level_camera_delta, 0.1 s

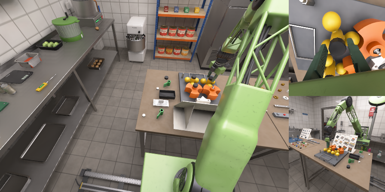R 546 661 738, 0 100 0, 30 0 -95, 47. Base. Camera 772, 0 77 64, 100 0 0

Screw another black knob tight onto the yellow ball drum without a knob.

R500500500500499500500 B500500500
